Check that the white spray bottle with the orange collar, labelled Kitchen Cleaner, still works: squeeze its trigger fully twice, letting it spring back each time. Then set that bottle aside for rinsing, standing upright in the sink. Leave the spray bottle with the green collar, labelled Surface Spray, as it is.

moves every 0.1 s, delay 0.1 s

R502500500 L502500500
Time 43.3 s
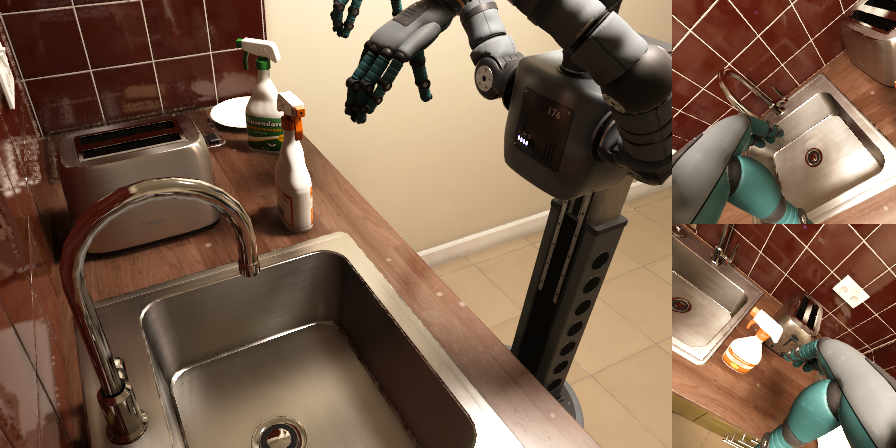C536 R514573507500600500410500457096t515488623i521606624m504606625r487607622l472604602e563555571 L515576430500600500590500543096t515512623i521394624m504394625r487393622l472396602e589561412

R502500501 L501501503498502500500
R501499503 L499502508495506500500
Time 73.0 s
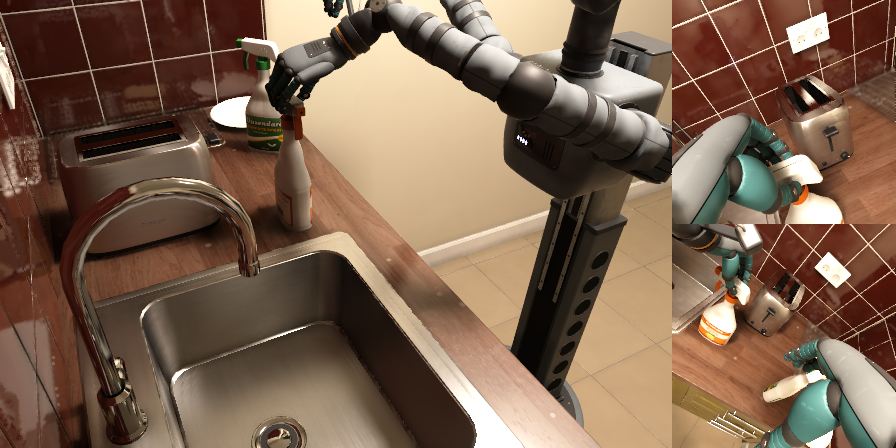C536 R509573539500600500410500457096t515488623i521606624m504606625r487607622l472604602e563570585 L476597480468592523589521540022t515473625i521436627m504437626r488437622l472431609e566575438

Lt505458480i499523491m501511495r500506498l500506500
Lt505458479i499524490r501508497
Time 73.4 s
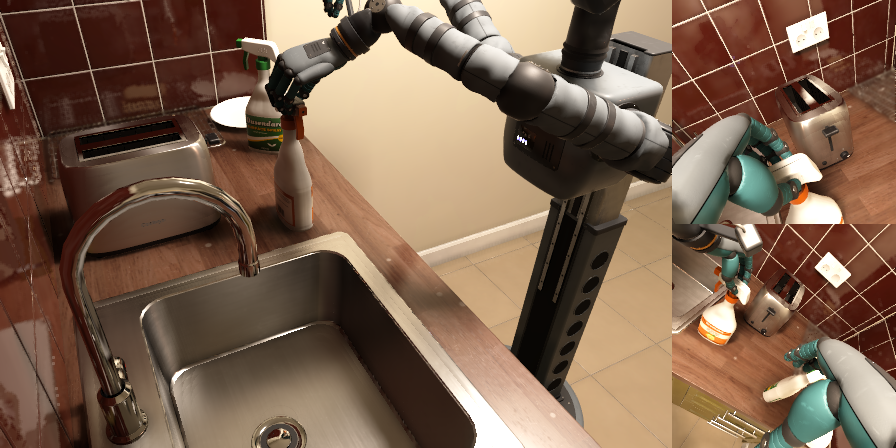C536 R509573539500600500410500457096t515488623i521606624m504606625r487607622l472604602e563570585 L476597480468592523589521540018t517470624i521437626m504438625r487440622l472440609e565576438

L503475496t502463483i499523491m500509497r500505498
L506467489t500467486i502522492m500507497
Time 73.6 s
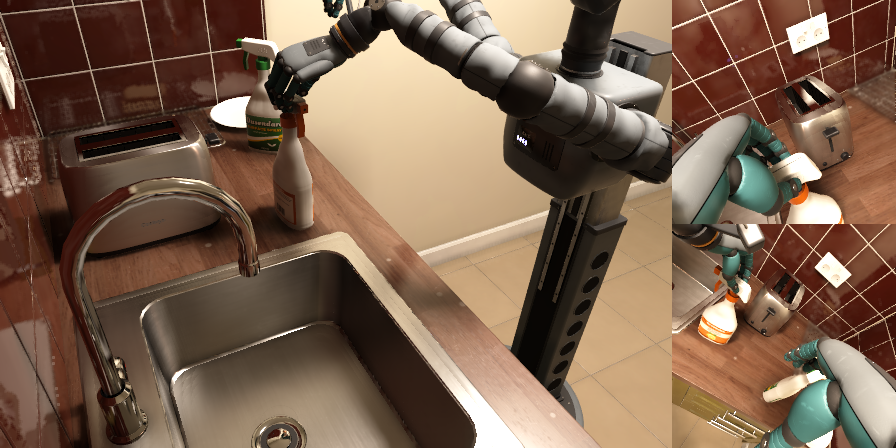C536 R509573539501600500410500457096t515488623i521606624m504606625r487607622l472604602e563570585 L476595480468592523589521540017t518470624i518436626m504439624r488442622l473442609e566575439

L508470476t499471488i503520493m500506497r500502499
L509484460t498475490i502518494m501505498e508494477
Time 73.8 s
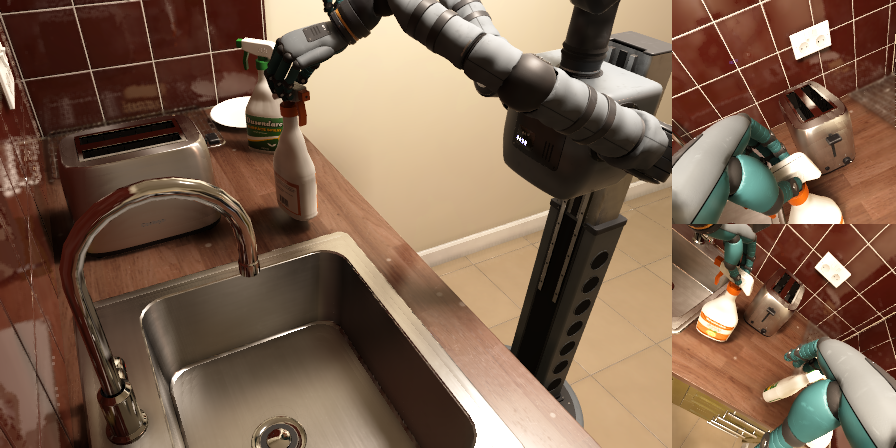C536 R509573539500600500410500457096t515488623i521606624m504606625r487607622l472604602e563570585 L476588479468592523589521540017t518470624i518436626m504439625r487443621l473442609e567573440

L510495451t497478492i501516495m501504498l500499500e510499465
L511499449t497479493i500515496m501503499e511503464
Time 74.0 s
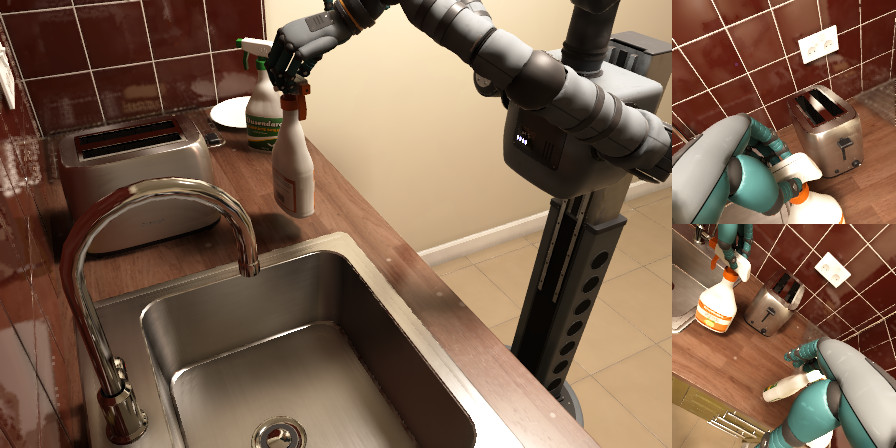C536 R510573539500600500410500457096t515488623i521606624m504606625r487607622l472604602e563570585 L477584471468592523589521540018t518470624i521436626m504439625r487441622l473442609e569571435

L511499451t497479493i500514496m500503499r501503499e511505467
L511499452t498479493i499512496e511506470
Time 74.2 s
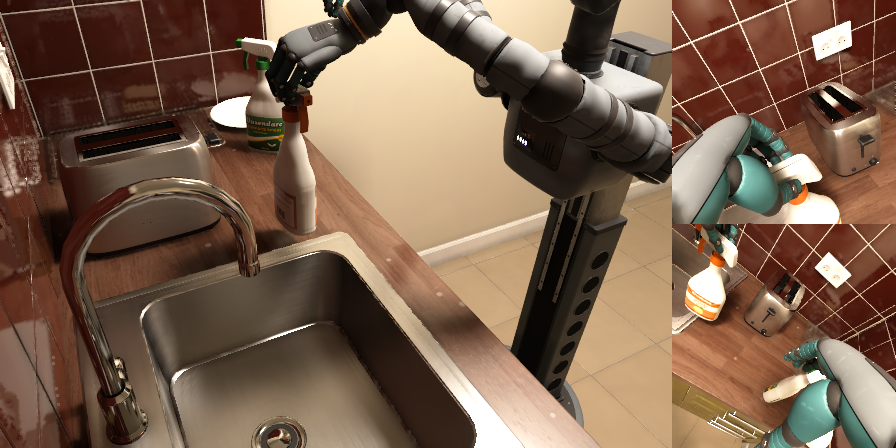C536 R509573539500600500410500457096t515488623i521606624m504606625r487607622l472604602e563570585 L479584459468592523589521540019t516472624i521437626m504439625r487441622l473441609e571572426

L512499452t498479493i499511496r500503499e512507473
L512499451e512507476
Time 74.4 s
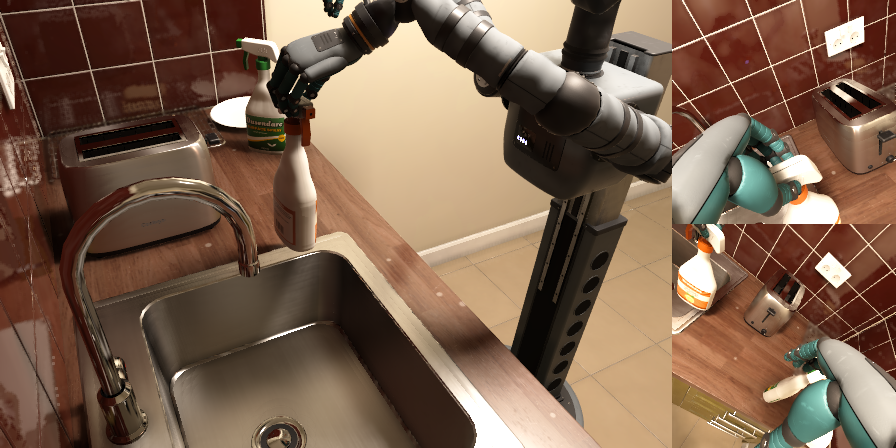C536 R509573539500600500410500457096t515488623i521606624m504606625r487607622l472604602e563571585 L481584448468592523589521540019t516472625i521438626m504438625r488441622l473441609e574573418

L511498450t499476492i499513496e511507479
L511498450t499474490i500514495m500504498r501504498e510507482
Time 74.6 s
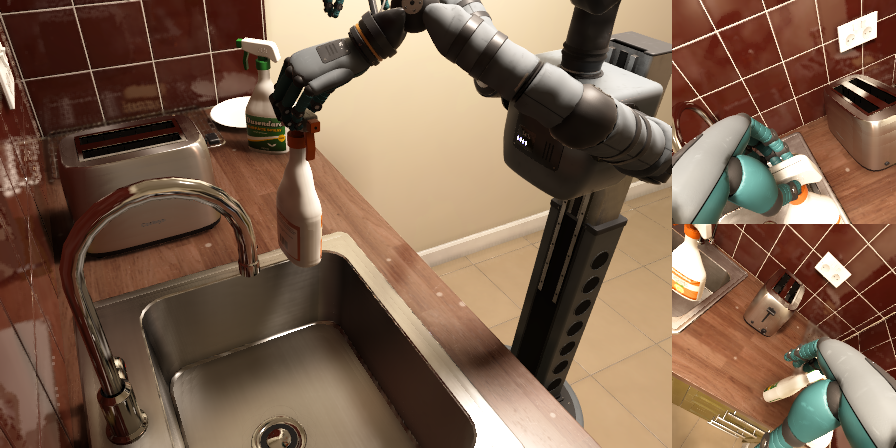C536 R509573539501600500410500457096t515488623i521606624m504606625r487607622l472604602e563571585 L483584438468592523589521540019t516472624i521437626m504438625r487441622l473441609e577574412

L510505456t500473490i500515495e510510483
L508519466e509515482
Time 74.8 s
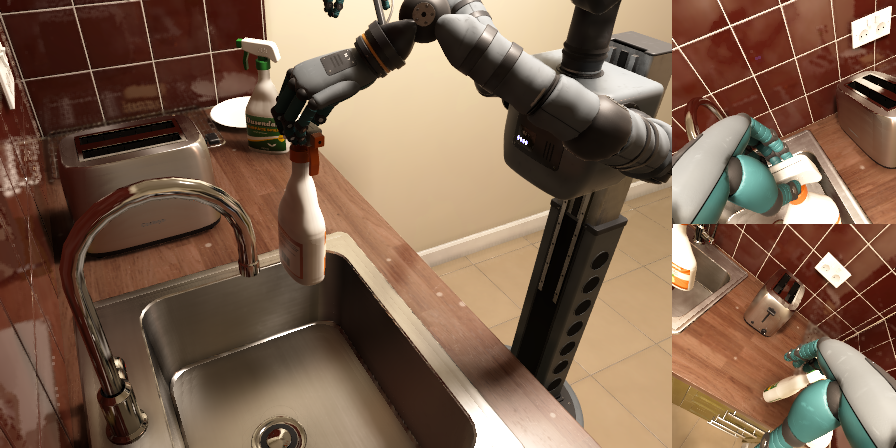C536 R509573539500600500410500457096t515488623i521606624m504606625r487607622l472604602e563571585 L484584426468592523589521540019t515472624i521437626m504438625r487441622l473441609e580576408

L506533479t500472489e509520481
L504543491r500503499e508522482
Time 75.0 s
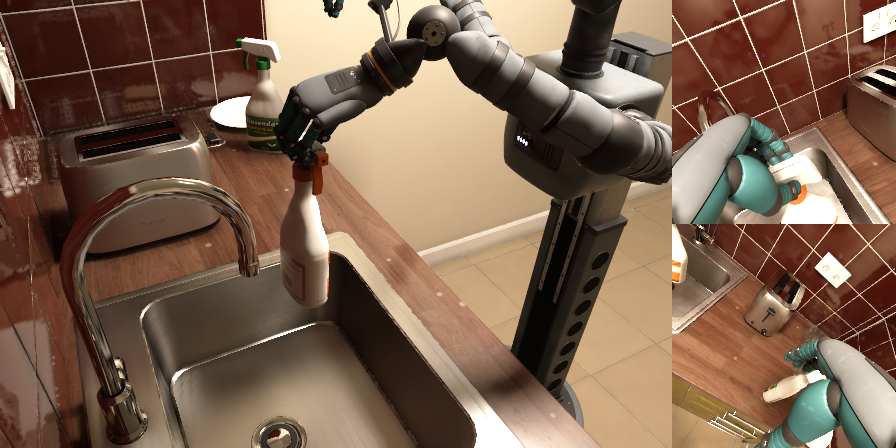C536 R509573539500600500410500457096t515488623i521606624m504606625r487607622l472604602e563571585 L485588419468592523589521540019t515472624i521438626m504439625r488441622l473441609e582579403

L502548498e507523485
L502549500i499516494l501501500
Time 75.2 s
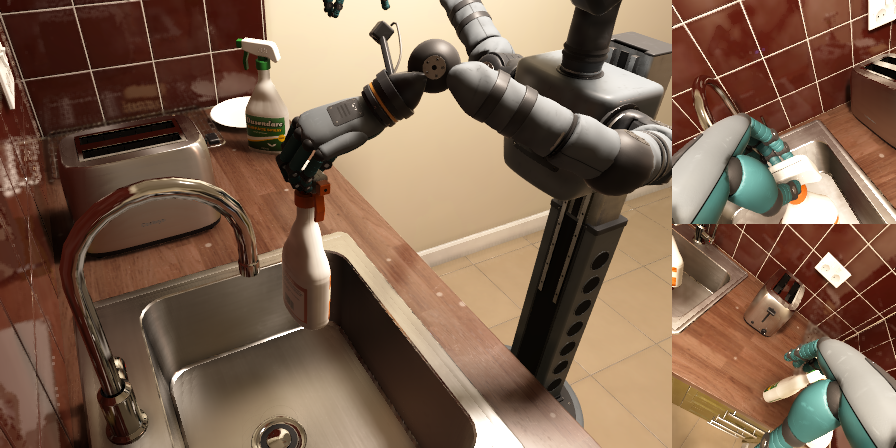C536 R509573539500600500410500457096t515488623i521606624m504606625r487607622l472604602e563571585 L486598416468592523589521540019t516471624i521437626m504438625r488440622l473440609e585584399

L502548500
L502546500
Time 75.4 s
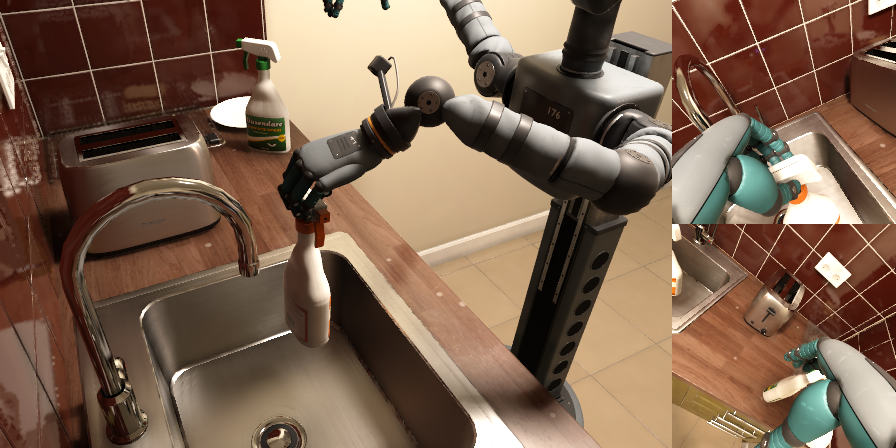C536 R509573539501600500410500457096t515488623i521606624m504606625r487607622l472604602e563571585 L486609416468592523589521540019t516471624i521437626m504438625r487440622l473440609e586589396

L502543500
L502537500
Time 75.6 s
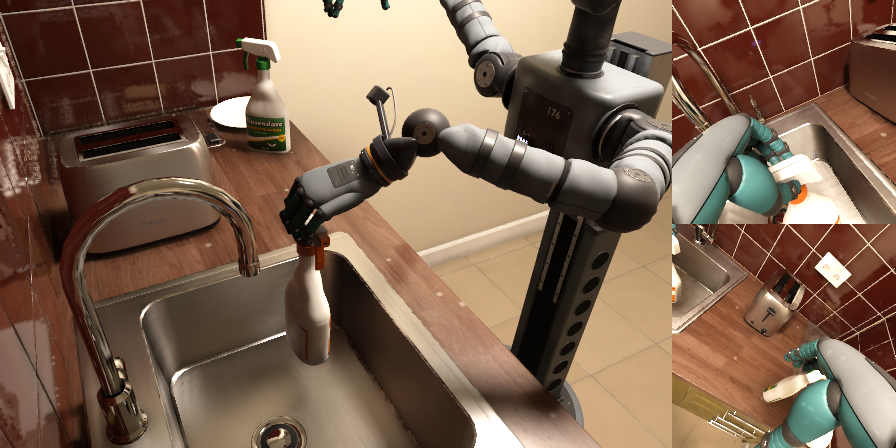C536 R509573539501600500410500457096t515488623i521606624m504606625r487607622l472604602e563571585 L486620416468592523589521540018t516471624i521437626m504438625r487440622l473440609e587594394

L502529499e499510499
L502521499
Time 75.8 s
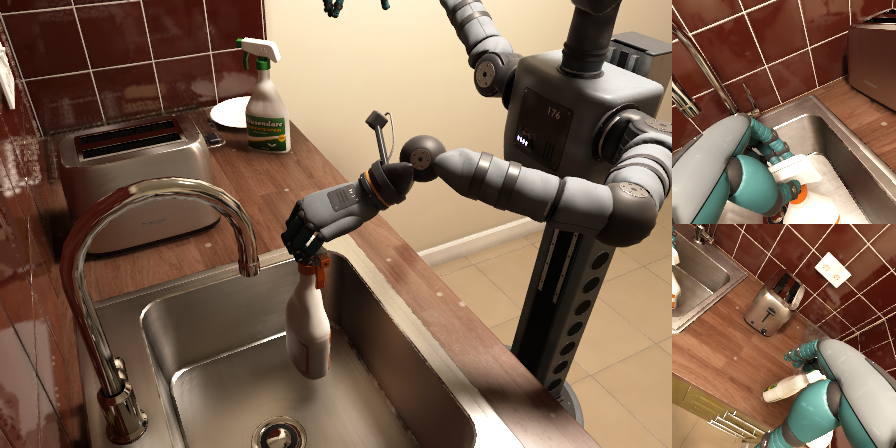C536 R509573539500600500410500457096t515488623i521606624m504606625r487607622l472604602e563571585 L486628416468592523589521540018t516471624i521437626m504438625r487440622l473440609e587599393

L502513500
hold
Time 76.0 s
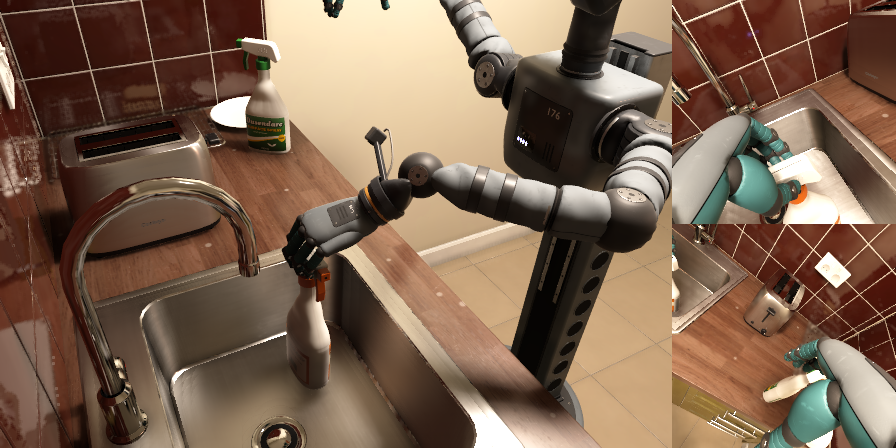C536 R509573539500600500410500457096t515488623i521606624m504606625r487607622l472604602e563571585 L486634416468592523589521540019t516471624i521437626m504438625r487440622l473440609e588600392

hold
hold
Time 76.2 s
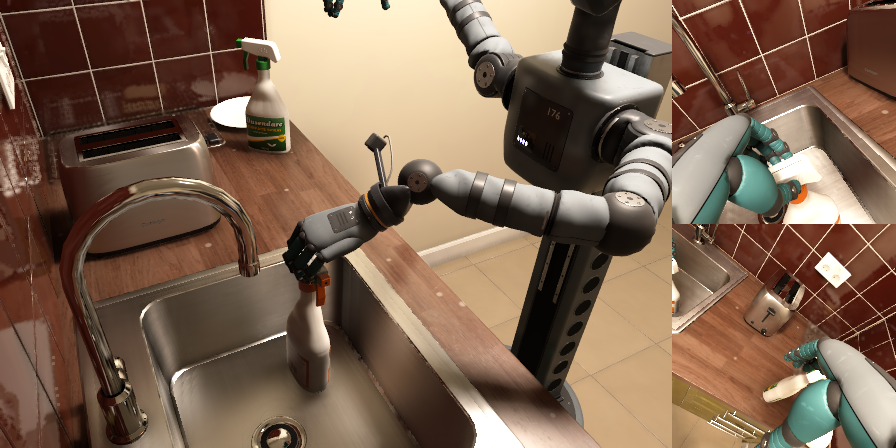C536 R509573539500600500410500457096t515488623i521606624m504606625r487607622l472604602e563571585 L486636416468592523589521540018t516471624i521437626m504438625r487440622l473440609e588601392

hold
L502499499
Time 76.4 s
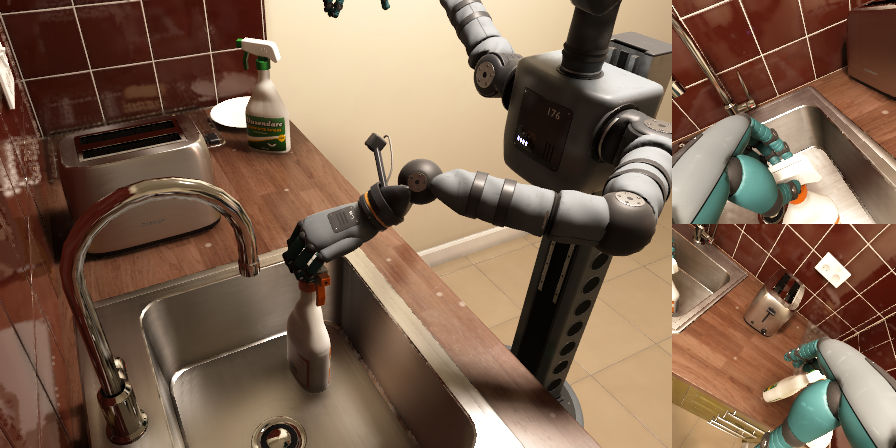C536 R509573539500600500410500457096t515488623i521606624m504606625r487607622l472604602e563571585 L486635416468592523589521540018t516471624i521437626m504438625r487440622l473440609e588601392

L502501499
L502503499
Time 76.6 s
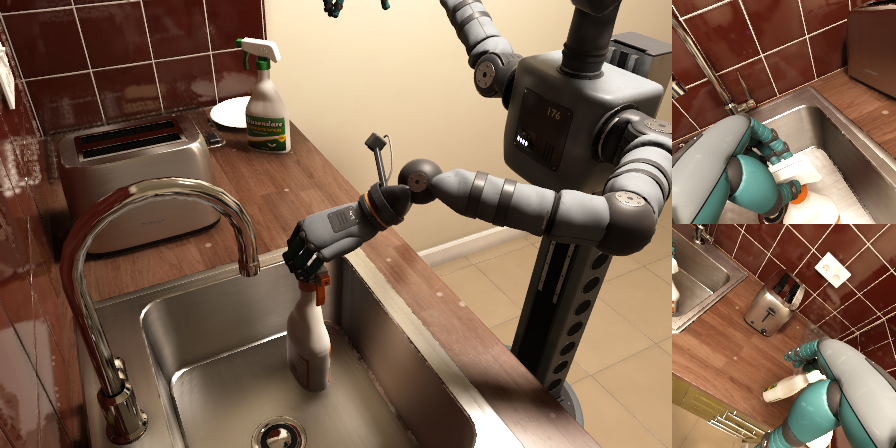C536 R509573539500600500410500457096t515488623i521606624m504606625r487607622l472604602e563571585 L486635416468592523589521540018t516471624i521437626m504438625r487440622l473440609e588601392

L502504500t499473490i499515495m500504499r501505498
L502504500
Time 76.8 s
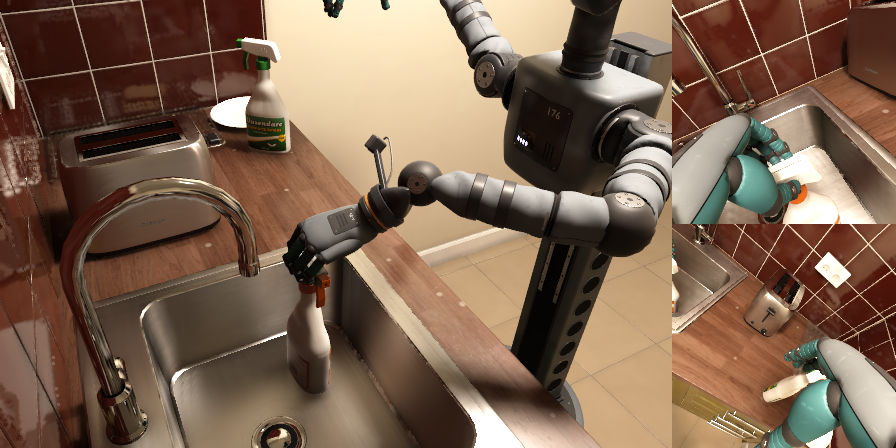C536 R509573539500600500410500457096t515488623i521606624m504606625r487607622l472604602e563571585 L486636416468592523589521540018t516471624i521437626m504438625r487440622l473440609e588601392

L502504500
L502504500
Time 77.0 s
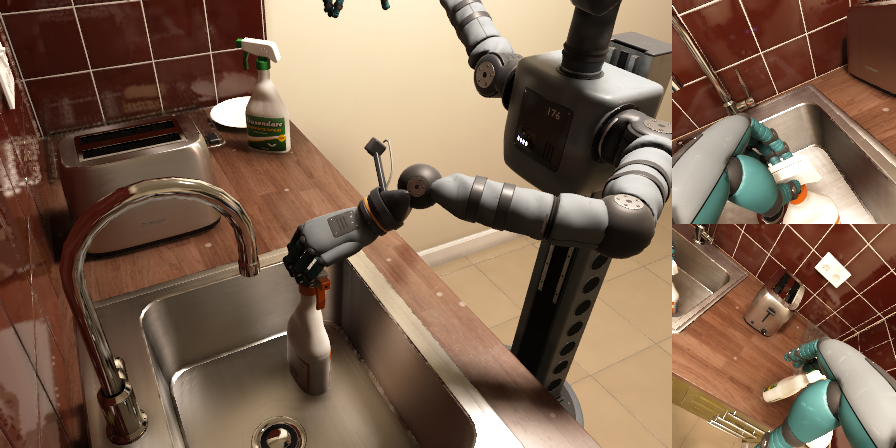C536 R509573539500600500410500457096t515488623i521606624m504606625r487607622l472604602e563571585 L486638416468592523589521540019t515471624i521437626m504438625r488440622l473440609e588602392

L502504500t499475491m501503499r500504498
L502504499
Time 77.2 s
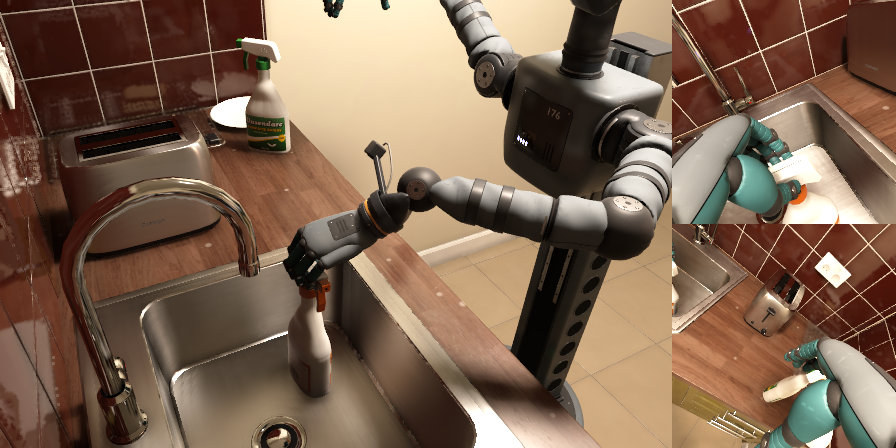C536 R509573539500600500410500457096t515488623i521606624m504606625r487607622l472604602e563571585 L486639416468592523589521540019t515471624i521437626m503438625r488440622l473440609e588602392

L502499500
hold
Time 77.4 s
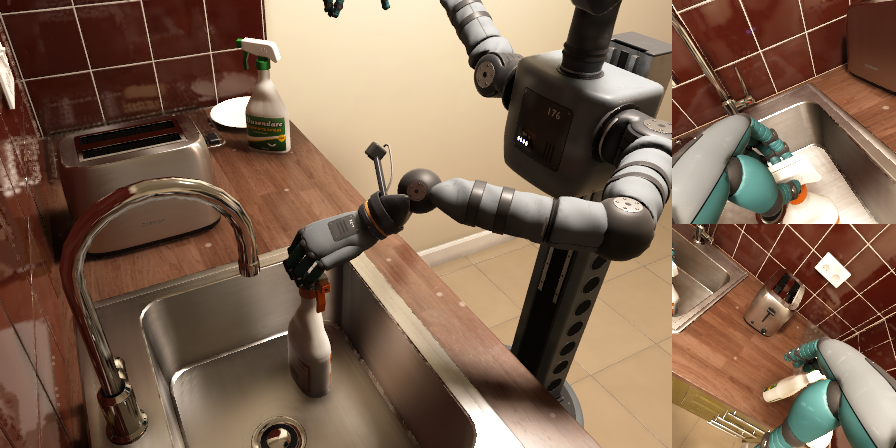C536 R510573539500600500410500457096t515488623i521606624m504606625r487607622l472604602e563571585 L486639416468592523589521540019t516471624i521437626m504438625r488440621l473440609e588603392

hold
hold
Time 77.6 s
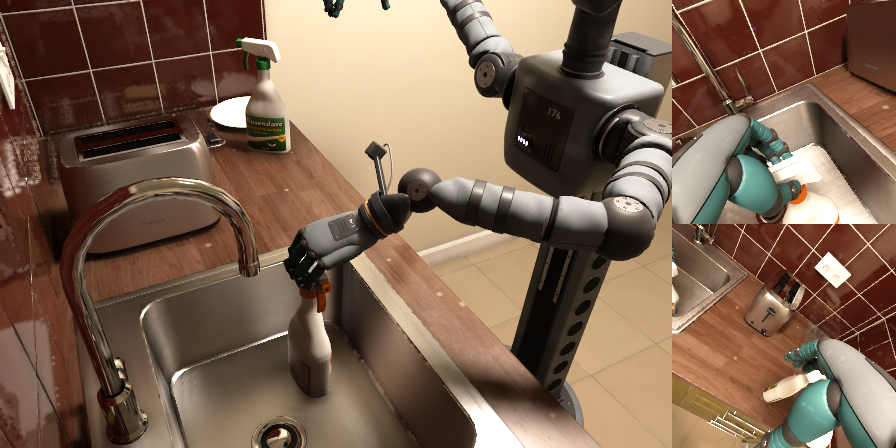C536 R509573539500600500410500457096t515488623i521606624m504606625r487607622l472604602e563571585 L486639416468592523589521540019t515471624i521437626m504438625r487440621l473440609e587603392

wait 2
L502499499t499477492i499514495r501503499l501502499
Lt499489497i500507498m500501500r500501500l500501500
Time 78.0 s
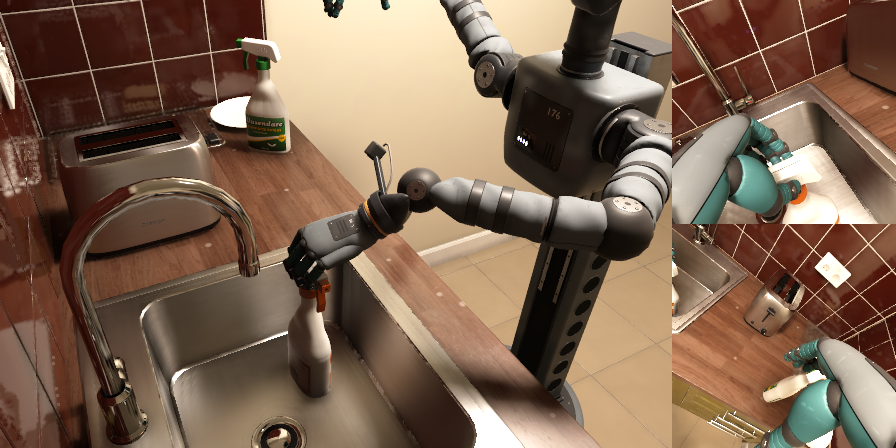C536 R509573539500600500410500457096t515488623i521606624m504606625r487607622l472604602e563571585 L486639416468592523589521540019t515471624i521437626m504438625r488440621l473440609e587603392

Lt500501500i501500500m500499500r499500500l500499500
Li500499500r500499500
Lt500501500i500498500m500498500r500498500l500498500
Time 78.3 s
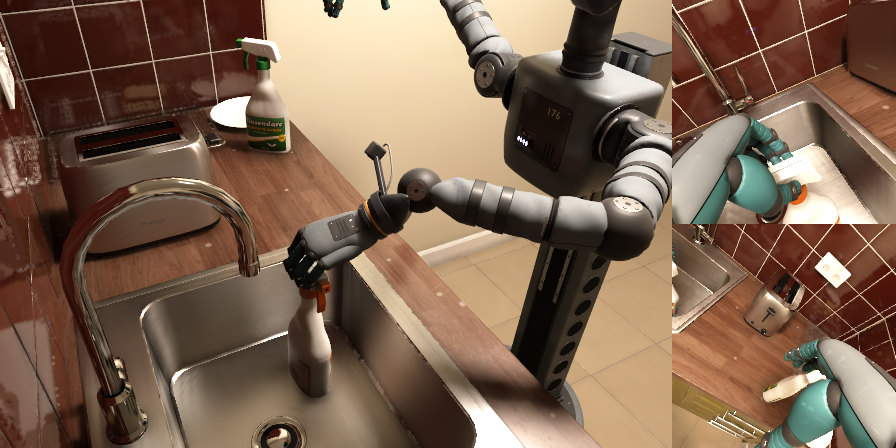C536 R509573539500600500410500457096t515488623i521606624m504606625r487607622l472604602e563571585 L486639416468592523589521540021t516473624i521437626m504438625r487440622l473440609e588603392

L501500500t500501500i500498500m500497500r500497500l500497500
Lt500503500i500497500m500496500r500496500l500496500
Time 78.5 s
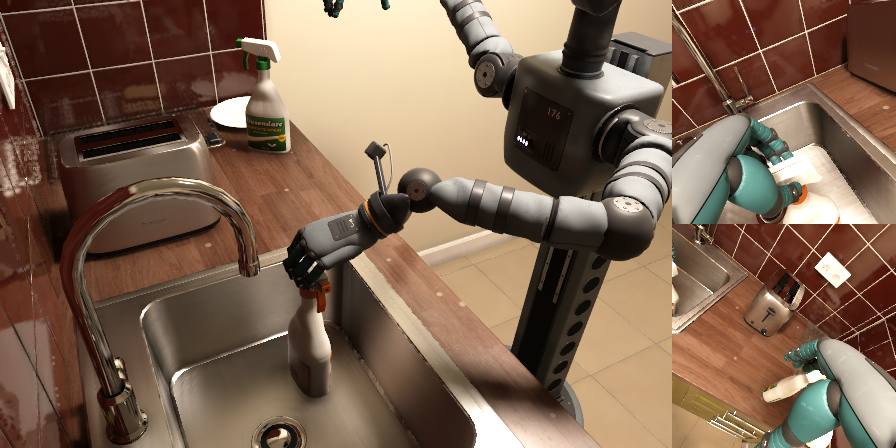C536 R509573539500600500410500457096t515488623i521606624m504606625r487607622l472604602e563571585 L486639416468592523589521540023t516474625i521435626m504437625r487439622l473439609e588603392

Lt500507500i500491499m500492500r500489500l500489500
Lt500511500i500487499m500487500r501489500l500487501
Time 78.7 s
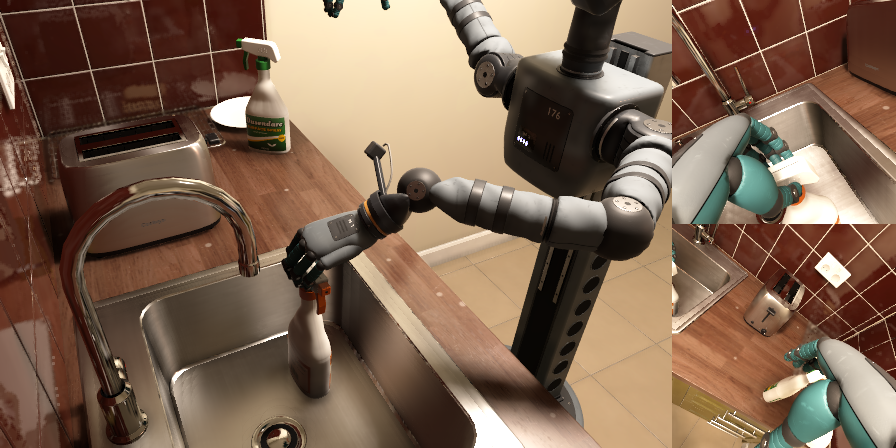C536 R509573539500600500410500457096t515488623i521606624m504606625r487607622l472604602e563571585 L486639416468592523589521540026t516475625i521434626m504434625r487436622l473437609e587603392

Lt500514500i500485499m500484500r500484500l500483500
Lt500516500i500484500m500482500r500485500l500480499
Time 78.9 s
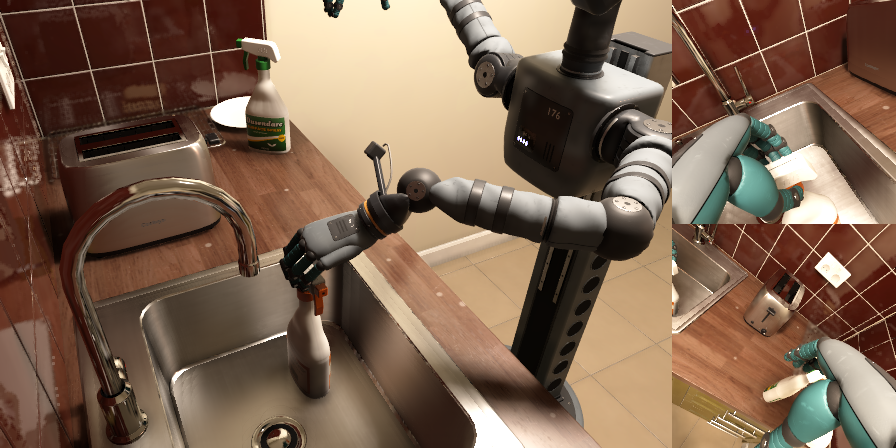C536 R509573539500600500410500457096t515488623i521606624m504606625r487607622l472604602e563571585 L486639416468592523589521540038t516480625i521426625m504428625r487429622l473428609e587603392

Lt500516500i500484500m500483500r500483500l500481497
Lm500489500r500486500
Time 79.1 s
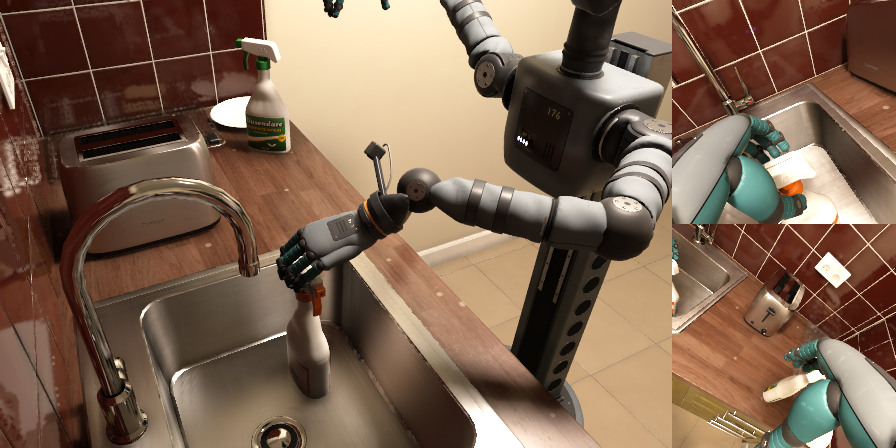C536 R509573539500600500410500457096t515488623i521606624m504606625r487607622l472604602e563571585 L486639416468592523589521540058t515490625i521416625m504417625r487419622l473416610e587603392

Li500495500
hold
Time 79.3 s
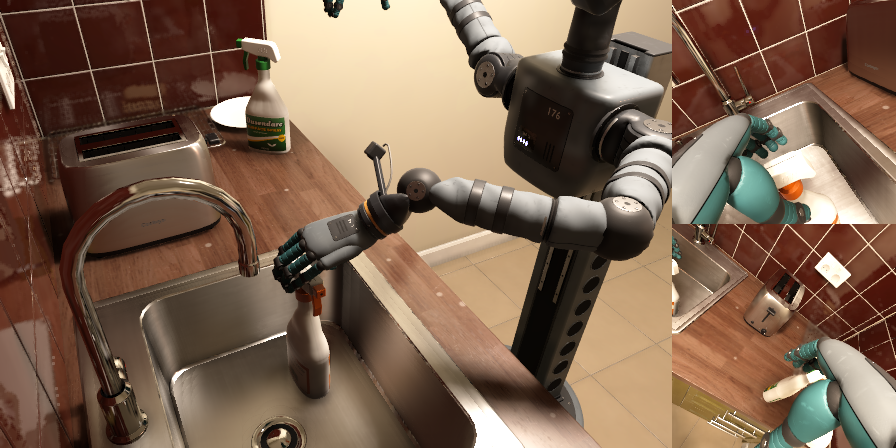C536 R509573539500600500410500457096t515488623i521606624m504606625r487607622l472604602e563571585 L486639416468592523589521540077t516499625i521407625m504407625r488409622l473406607e587603392

hold
hold
L502494500
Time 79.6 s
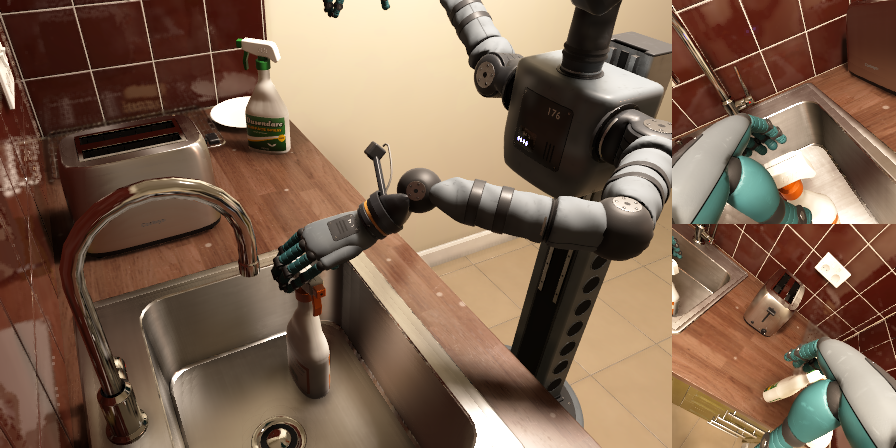C536 R509573539500600500410500457096t515488623i521606624m504606625r487607622l472604602e563571585 L486639416468592523589521540080t515501625i521405625m504406625r487405622l473405607e587603392

L502485500
L503475500
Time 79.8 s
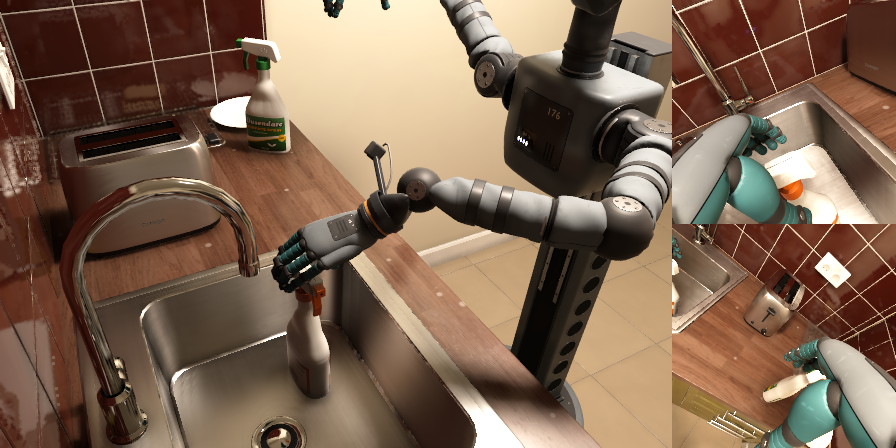C536 R509573539500600500410500457096t515488623i521606624m504606625r487607622l472604602e563571585 L486638416468592523589521540080t515501625i521406626m504406625r487405622l473405607e587602392

L505466501
L509461504
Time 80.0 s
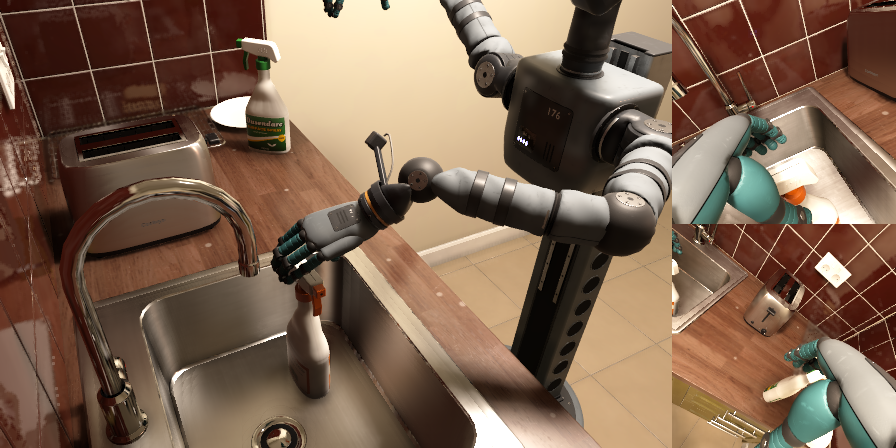C536 R509573539500600500410500457096t515488623i521606624m504606625r487607622l472604602e563571585 L486633416468592523589521540080t515501625i521406626m504406625r487405622l473405607e588600392

L514460506
L516463507e506481500
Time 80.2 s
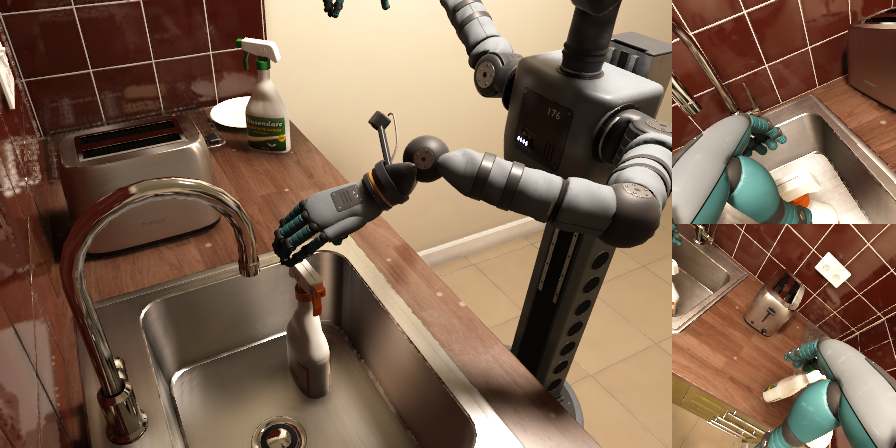C536 R509573539500600500410500457096t515488623i521606624m504606625r487607622l472604602e563571585 L487625417468592523589521540080t515501625i521406626m504406625r487405622l473405607e588597392

L515467506e505482501
L513473505
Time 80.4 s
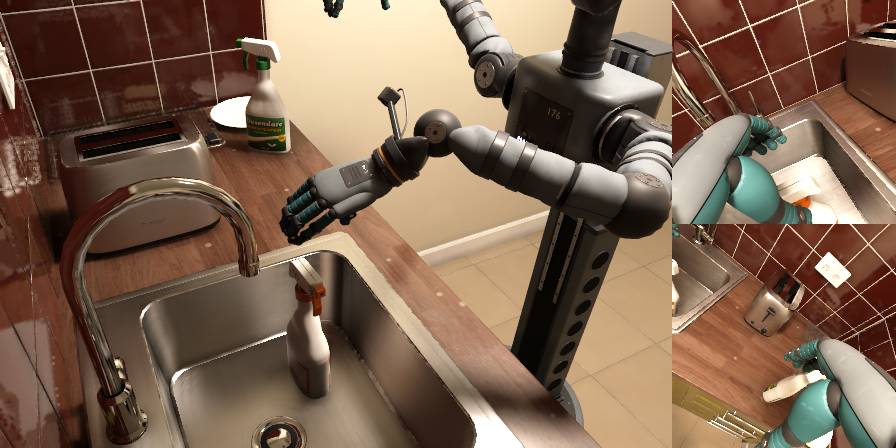C536 R510573539500600500410500457096t515488623i521606624m504606625r487607622l472604602e563571585 L491616419468592523589521540080t515501625i521406626m504406625r487405622l473405607e590592392

L511478505
L507486503
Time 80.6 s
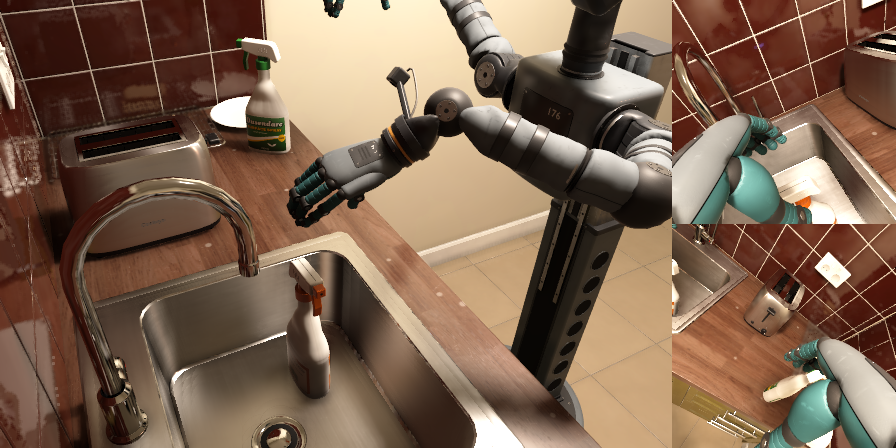C536 R510573539500600500410500457096t515488623i521606624m504606625r487607622l472604602e563571585 L493610420468592523589521540080t515501625i521406626m504406625r487405622l473405607e591589392

L504494501
hold
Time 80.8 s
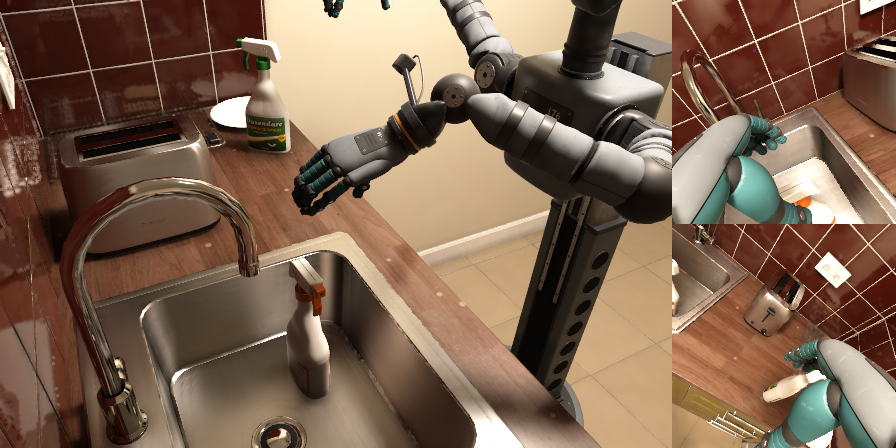C536 R510573539500600500410500457096t515488623i521606624m504606625r487607622l472604602e563571585 L495607421468592523589521540080t515501625i521406626m504406625r487405622l473405607e592588392

hold
hold
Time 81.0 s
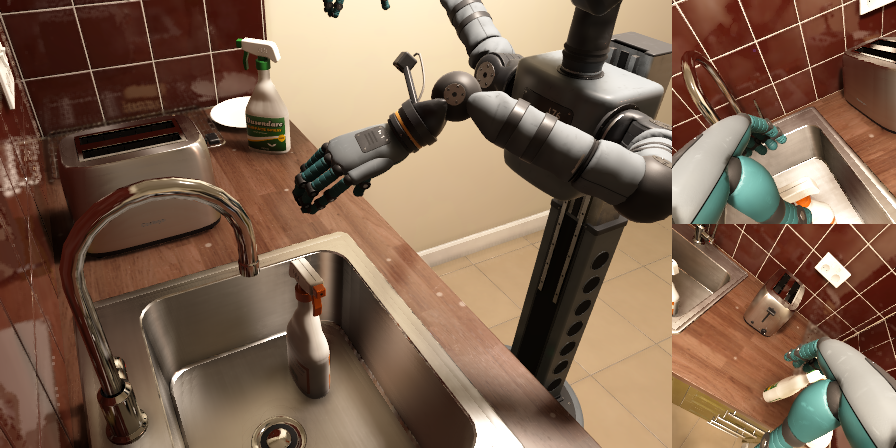C536 R509573539500600500410500457096t515488623i521606624m504606625r487607622l472604602e563571585 L495607421468592523589521540080t515501625i521406626m504406625r487405622l473405607e592588392

hold
hold
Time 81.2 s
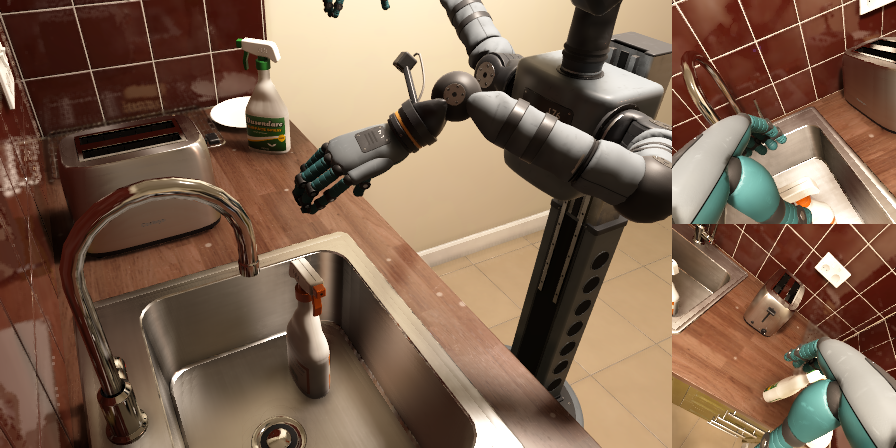C536 R509573539500600500410500457096t515488623i521606624m504606625r487607622l472604602e563571585 L495607421468592523589521540080t515501625i521406626m504406625r487405622l473405607e592588392

hold
hold
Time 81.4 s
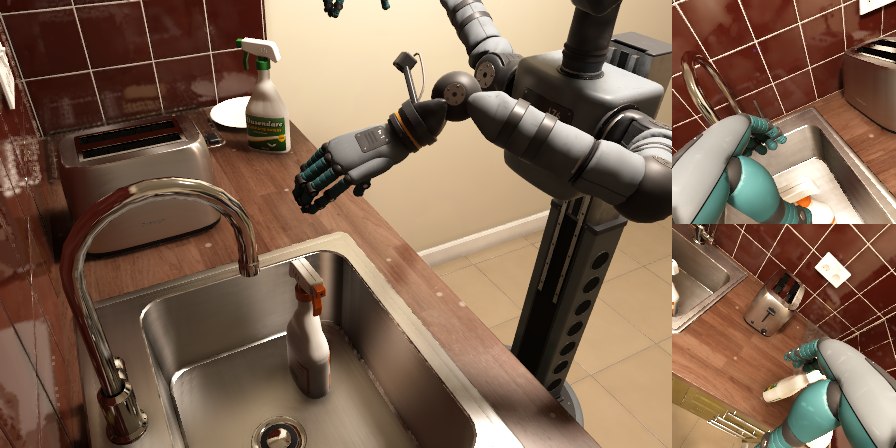C536 R509573539500600500410500457096t515488623i521606624m504606625r487607622l472604602e563571585 L495607421468592523589521540080t515501625i521406626m504406625r487405622l473405607e592588392

hold
hold
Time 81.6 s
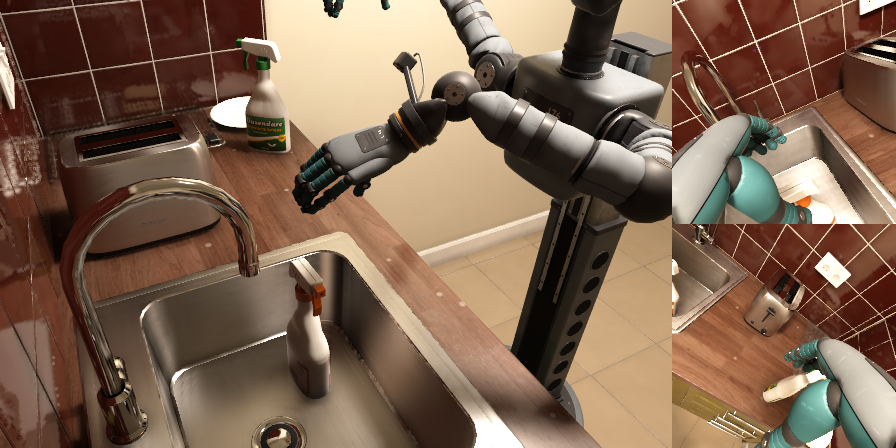C536 R509573539500600500410500457096t515488623i521606624m504606625r487607622l472604602e563571585 L495607421468592523589521540080t515501625i521406626m504406625r487405622l473405607e592588392

done
